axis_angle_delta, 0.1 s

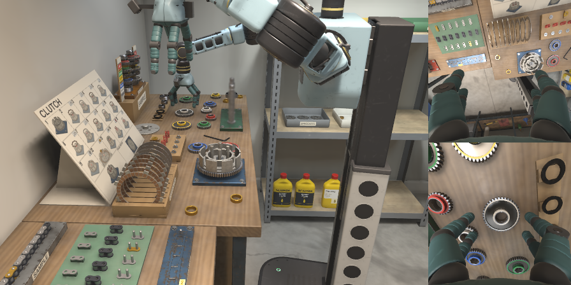R 596 -301 53, -1 1 -100, 100 -6 -1, 81, tips 19 -49 131, 19 49 131, -19 49 131, -19 -49 131. L 404 380 386, 0 0 -100, 0 -100 0, 112, tips 19 66 131, 19 -66 131, -19 -66 131, -19 66 131. Base. Camera 140 1147 561, 20 -89 -42, -98 -22 0

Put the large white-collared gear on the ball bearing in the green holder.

right position: 0.4 0.1 -0.6; rotation: -0.29 -0.95 0.09 0.7; thumb: 0.0 0.0 0.0; index: 0.0 0.0 0.0; middle: 0.0 0.0 0.0; ring: 0.0 0.0 0.0
left position: -0.1 0.0 0.0
base: 0.0 0.0 0.0
